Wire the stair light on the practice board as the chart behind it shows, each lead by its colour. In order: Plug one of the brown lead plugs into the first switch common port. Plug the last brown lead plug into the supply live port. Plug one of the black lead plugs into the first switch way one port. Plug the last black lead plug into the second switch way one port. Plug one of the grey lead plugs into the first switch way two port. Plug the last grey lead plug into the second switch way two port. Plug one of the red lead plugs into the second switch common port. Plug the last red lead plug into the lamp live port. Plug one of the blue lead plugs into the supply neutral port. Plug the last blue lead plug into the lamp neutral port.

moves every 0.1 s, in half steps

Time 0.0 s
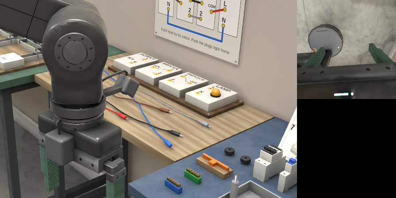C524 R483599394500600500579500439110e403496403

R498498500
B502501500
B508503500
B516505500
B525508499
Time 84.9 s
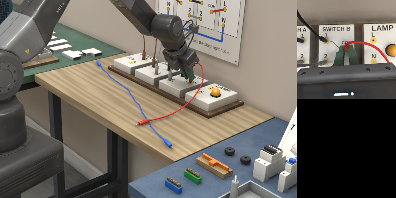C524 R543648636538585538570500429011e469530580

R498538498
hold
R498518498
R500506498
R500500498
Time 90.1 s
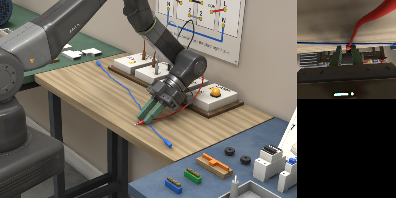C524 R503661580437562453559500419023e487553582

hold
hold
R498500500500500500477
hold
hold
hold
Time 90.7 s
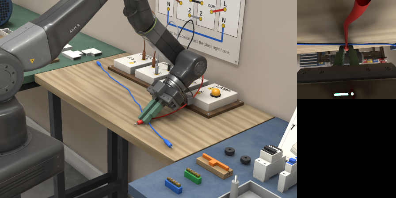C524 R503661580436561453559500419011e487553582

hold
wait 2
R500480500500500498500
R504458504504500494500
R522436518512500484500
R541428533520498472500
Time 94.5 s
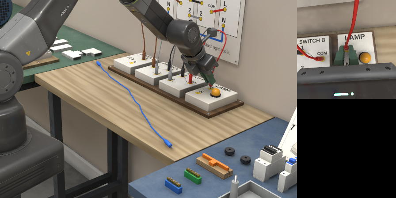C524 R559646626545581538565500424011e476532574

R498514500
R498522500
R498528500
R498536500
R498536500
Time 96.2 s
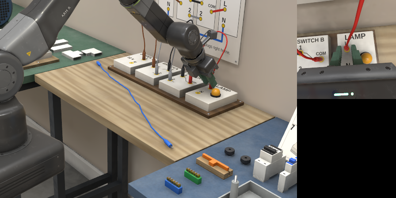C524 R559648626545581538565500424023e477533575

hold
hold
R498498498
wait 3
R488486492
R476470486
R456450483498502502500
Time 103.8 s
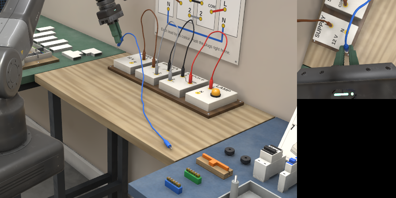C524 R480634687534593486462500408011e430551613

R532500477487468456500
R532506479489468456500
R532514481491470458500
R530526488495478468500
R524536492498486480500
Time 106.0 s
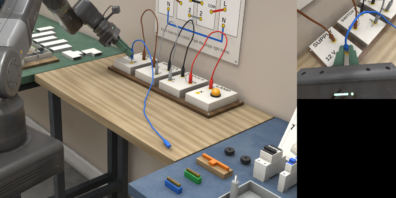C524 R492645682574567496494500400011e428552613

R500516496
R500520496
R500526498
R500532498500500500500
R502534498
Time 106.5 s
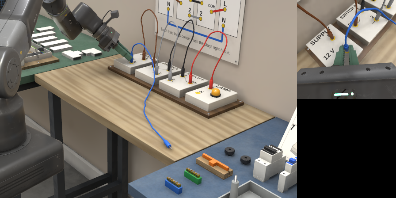C524 R491649682575566496494500400011e428555615

R502534498
hold
R502518498
R502506498
R502500496
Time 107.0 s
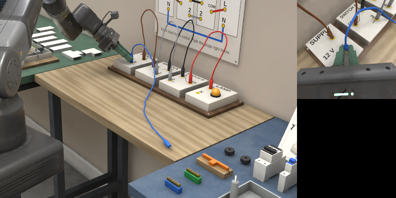C524 R491649682575566496494500400011e428555615

R502496496
R502494498
R500494498
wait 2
R500494498500500500513
hold
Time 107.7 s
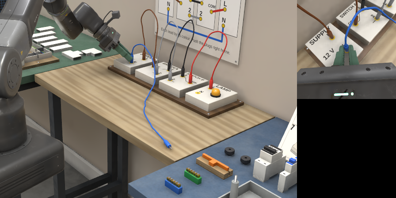C524 R491649682574567495494500400011e429554614

hold
hold
hold
hold
hold
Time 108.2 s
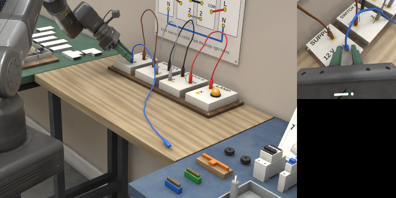C524 R491648682574567495494500400024e429554614

hold
hold
R488486496
R476472490
R467452467502500502500
R467440437502498508500
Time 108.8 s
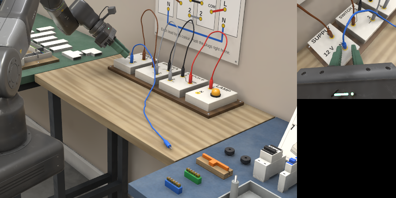C524 R487643679574568496494500400024e426548611

R479440408500492518500
R494454390500486530500
R506466380499480536500
R510472378499478538500
R514478382497476536500
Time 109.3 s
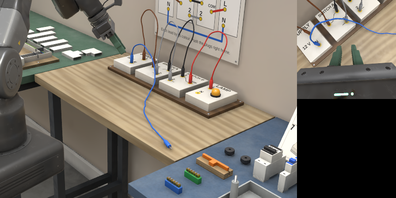C524 R486631651554584505509500400024e429519587

R516484388495474534500
R516488398494474530500
R514490406494474526500
R515490412492474522500
R515492414490474520500
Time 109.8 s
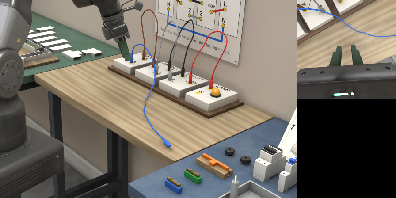C524 R490628624528595510533501406024e435506567

R515494414490472518500
R517496412490470518500
R517496408490468518500
R518498404488464516500
R520500398486460514500
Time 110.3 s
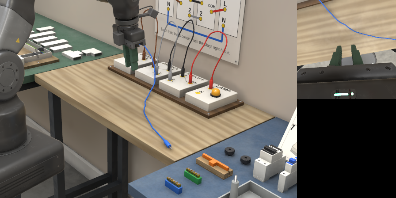C524 R495627600509599507558501419024e441502555

R522500394486456514500
R522502390484452512500
R524504388484448510500
R524508390484446508500
R524510392486446506500
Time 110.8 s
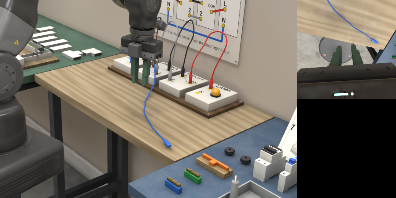C524 R502629571497600495588500452024e448501547

R524516392488448504500
R524522392488452502500
R523528412492466500500
R515530438494482500500
R507520468
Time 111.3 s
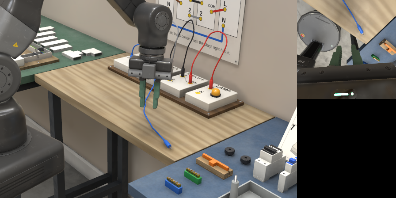C524 R508635547497599487599501485024e456503542

R502508490
R498500498500500498500
R498498500
R500500502498498500500
R510508508484490500500
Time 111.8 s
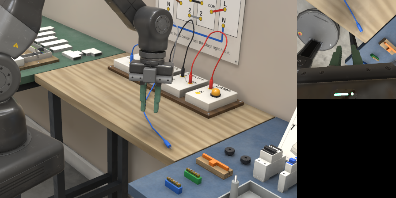C524 R508636546498599486599500486024e457503542

R520514512468482503500
R522518516460476503500
R520516514458474501500
R518516510458472497500
R518516510458472495500
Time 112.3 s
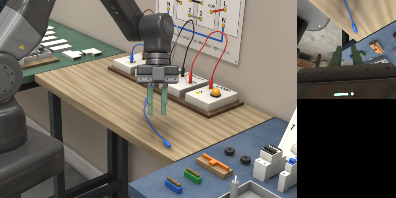C524 R514640549504588453600500508024e464512557

R516518510458474495500
R516518510458474493500
R516520506458472489500
R516522504462474487500
R512526500474484492500
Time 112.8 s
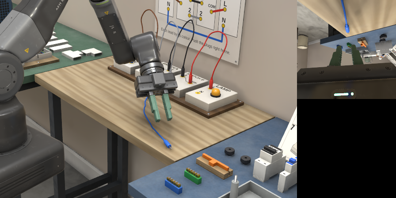C524 R518645551523566428595500531024e470527575

R508528496488492496500
R504518494
hold
hold
hold
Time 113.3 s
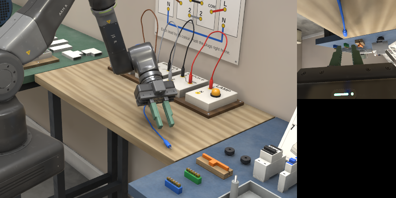C524 R520650551529559424593500536024e473532578

hold
hold
hold
R498500500
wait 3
R500518492
R502538484
R504544482498502500500
R504538486
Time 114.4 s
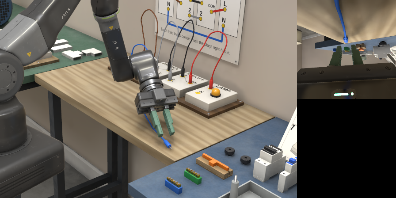C524 R521656549529558424594500535024e477537579

R502530488
R502518492
R500508496
hold
hold
R498500498502500500477
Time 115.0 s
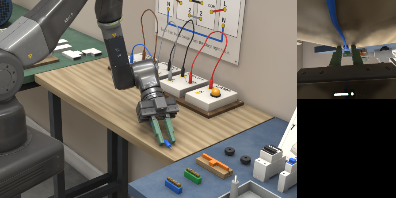C524 R521661547529558424594500535023e480541580

hold
hold
R500500500
hold
hold
R500478504
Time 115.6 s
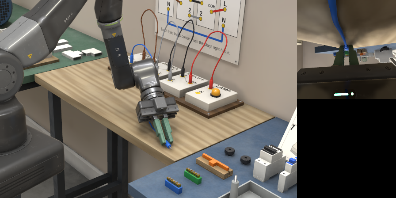C524 R521661547528558424594500535011e480540580

R502456510504502502500
R506438530518512506500
R515432552532520509500
R521438564542526509500
R523452566544528509500
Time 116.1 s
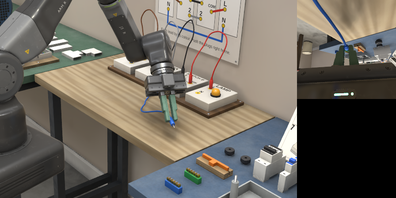C524 R524646557515575435597499522011e472526571

R525462568546528507500
R525468568546528505500
R525470568546526503500
R525474566546526499500
R525478566548528497500
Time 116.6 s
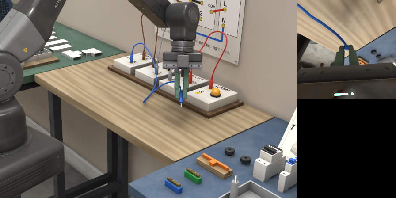C524 R531638576500596471600499497011e470519563

R525482566548528495500
R525484564546528493500
R525486564546528491500
R523490562546528487500
R523494564546526485500
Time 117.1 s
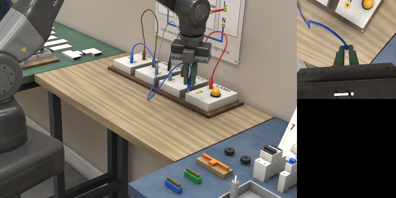C524 R538635592503600509596500473011e470516558

R521498564544526483500
R523502562544528481500
R523508564542528479500
R523518564538526479500
R519530552524516484500
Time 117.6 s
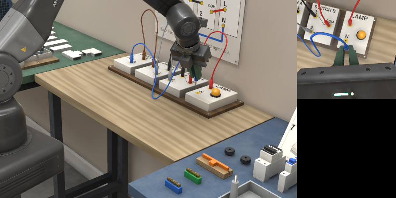C524 R545636609525586544586500450011e471517559

R515536536512508492500
R506530518
R500520504
R498510498500500498500
hold
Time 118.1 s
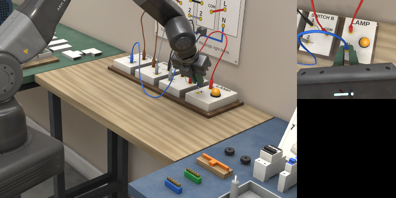C524 R548643616532581549583500445011e475522563

hold
R496498500
hold
hold
R498504500
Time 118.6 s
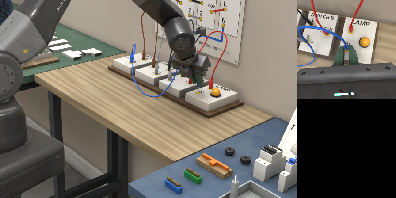C524 R547643616533581549583500444011e474522563

R500510500
R500516500
R498518498
R498520498
R498526500
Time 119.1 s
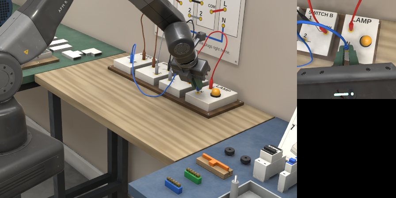C524 R547647616533581549583500444011e477525564

R498528500
R500532500
R498528500
hold
R498518500
